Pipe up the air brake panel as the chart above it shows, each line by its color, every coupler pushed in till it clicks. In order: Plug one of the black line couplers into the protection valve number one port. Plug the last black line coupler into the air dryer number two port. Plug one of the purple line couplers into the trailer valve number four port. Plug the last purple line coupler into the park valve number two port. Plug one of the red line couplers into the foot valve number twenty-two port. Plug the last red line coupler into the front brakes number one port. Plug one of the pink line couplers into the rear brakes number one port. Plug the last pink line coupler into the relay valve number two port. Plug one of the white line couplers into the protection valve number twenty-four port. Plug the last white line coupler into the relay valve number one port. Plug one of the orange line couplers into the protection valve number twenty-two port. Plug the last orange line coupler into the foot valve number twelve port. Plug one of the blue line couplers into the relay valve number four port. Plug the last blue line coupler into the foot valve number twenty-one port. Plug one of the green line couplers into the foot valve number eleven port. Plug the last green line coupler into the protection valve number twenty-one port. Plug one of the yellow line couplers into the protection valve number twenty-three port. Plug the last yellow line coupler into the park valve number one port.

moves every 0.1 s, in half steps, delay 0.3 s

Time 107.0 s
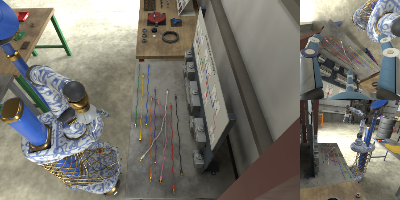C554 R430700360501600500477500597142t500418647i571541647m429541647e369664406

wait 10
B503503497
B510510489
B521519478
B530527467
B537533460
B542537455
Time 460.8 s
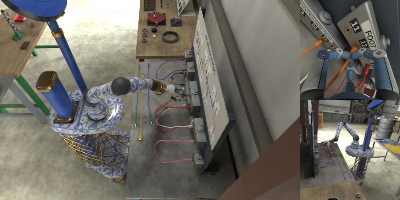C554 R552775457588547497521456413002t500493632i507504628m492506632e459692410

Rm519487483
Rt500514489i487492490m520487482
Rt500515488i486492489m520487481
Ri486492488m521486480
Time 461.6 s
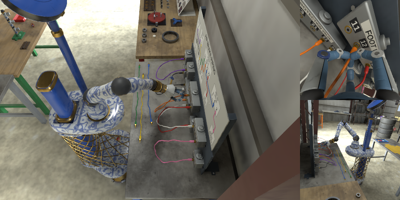C554 R552775457588547497521456413001t500493632i507504628m492506633e459692410

R511494500t500518485i483490485m523485476
R513494501i483490484m524485476
R520498500i482490484m524484475
R523498499t500519484i482489483m525484474
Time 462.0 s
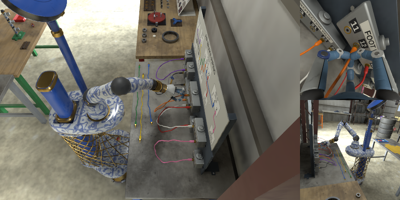C554 R552774457588547497521456413001t500493632i507504628m492506633e459691410

R528498499i481489482m525484473
R532498499t500520483m526484473
R535498500i481489481m526483472
R530496498t500521482i480489481m527483471
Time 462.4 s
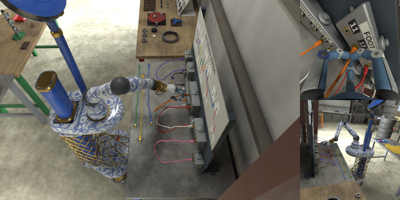C554 R553774457588547497521456413001t500493632i507504628m492506632e459692410

R530498498
R521498498
R508500499
R506500499
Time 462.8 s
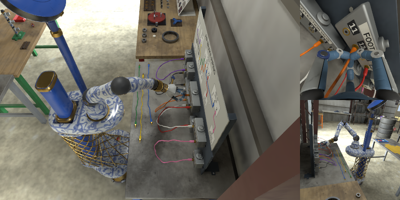C554 R553774457588547497521456413001t500493632i507504628m491506632e460692410

R506498499
hold
hold
hold
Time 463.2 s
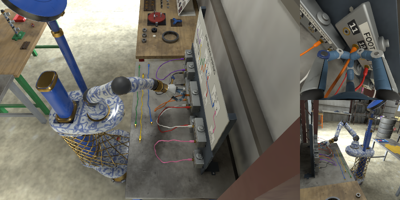C554 R553774457588547497521456413001t500493632i507504628m492506633e460692410

Rt500518484i483490483m524485474
Rt500506492i493496493m512492487
Rt500492499i507504502m496501498
Rt500486501i512507504m490505500
Rt500486502i513509506m489506501
R500500500t500492502
Rt500498501i503502502m497502501
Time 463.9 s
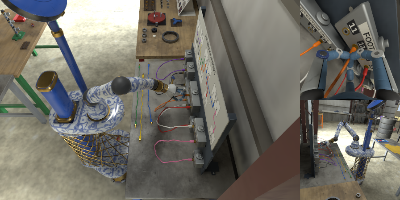C554 R554774457588547497521456413006t500488631i508504627m489506631e460692411

Rt500501500
R491494500i499499500m501500501
R478486499m501500500
R463474501
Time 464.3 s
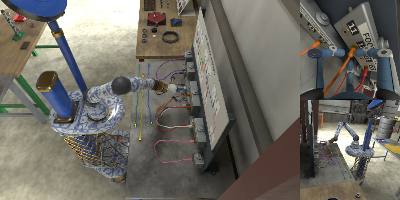C554 R554774457588547497521456413029t500478633i519511633m480511632e460692410

R452466501
R445468498500506504500
R433480492500518509500e452456530
R428500490502532514500e467466539
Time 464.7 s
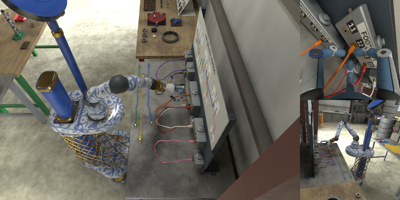C554 R548770457588547497521456413027t500479633i519511633m481511633e453685412

R426522484503544523500e488480542
R425538483505552526500e508494538
R424544481507554525500e519504529
R423544479510554524500e522510521
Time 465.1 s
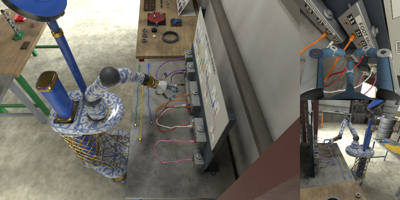C554 R534768455583553484510458410027t500479633i519510633m481511633e446678419

R423544479512556523500e523512512
R425546478515556524500e524516505
R429548478517554523500e526518495
R436552478518554521500e530524489
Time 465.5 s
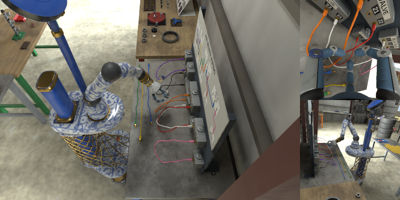C554 R514779450559570459477465409027t500479633i519510633m481511633e450679423

R444560476519554518500e531530482
R457570477522554515500e537538475
R473582477523554512500e545548467
R484586479522550510500e548556464
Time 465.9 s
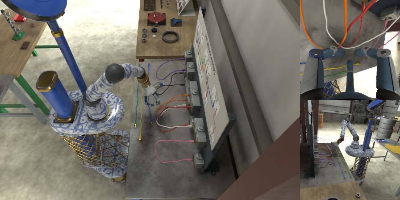C554 R500791445530582452448472420027t500479633i519510633m481511633e455684421

R494584481518540507500
R497570488512526503500
R498552494507512501500
R499530498504504500500
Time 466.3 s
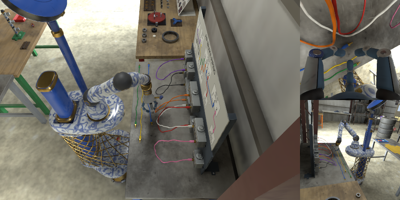C554 R495807441509590458425478437027t500479633i519510633m481511633e464695414

R500512500
hold
hold
hold
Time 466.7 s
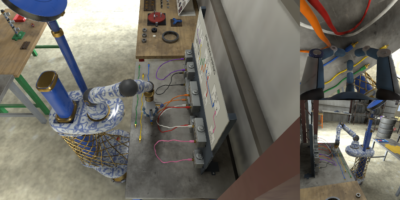C554 R495817440505592462420480443027t500479633i519510633m481511633e468700413

hold
R499514494500494500500
R501528487500490500500
R500536485500488500500
R500536485500488500500
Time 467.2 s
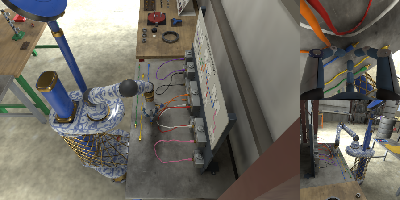C554 R495819439506592462422480441027t500479633i519510633m481511633e468700413

R501530487500492500500
R500522491t500502500i497499500m502498500
R500514496t500505500i496498501m504497500
R499516498i497498502m504497500
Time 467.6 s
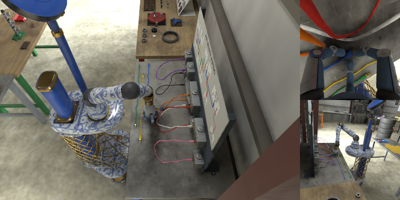C554 R495825436508592462426480436027t500479633i518510631m481511633e471705412

R500516500t500504500m504497500e507514495
R498516501t500503500i498499503m503498500e506516493
R498516501t500498500m500500501
Rt500500499i500500502m502499499
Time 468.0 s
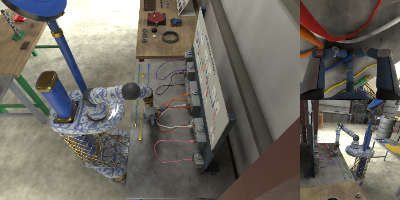C554 R495826436509592461426480436019t500484632i518510630m486508632e471705412

R500516500t500503498i496498500m505497496
Rt500506497i493496498m508495494
R500512500t500506497i491495498m509494494
R498508501500500500500t500505498i492495499
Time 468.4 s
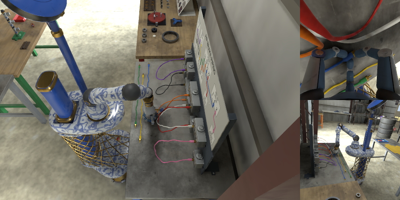C554 R495826436509592461426480436018t500485631i518511628m488508631e471706411

R497504499486500497500m508494495
R496500500473500494500
R494498501466498493500
R491498500464496492500t500506497i496498499m509493494
